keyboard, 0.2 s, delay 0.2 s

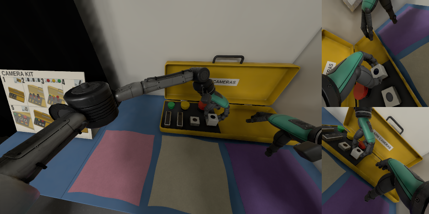R 331 340 204, -2 98 21, -2 -21 98, 96, tips 15 -12 123, 21 106 124, 4 106 125, -13 107 122, -28 104 102. L 225 373 321, 0 100 0, -99 1 13, 36, tips 15 -20 124, 24 -71 125, 7 -71 125, -10 -43 56, -22 -42 51. Base. Head 8 30. Camera 1208, -2 69 73, 100 3 0

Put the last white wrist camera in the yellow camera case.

L> a1 f3 s1 x14
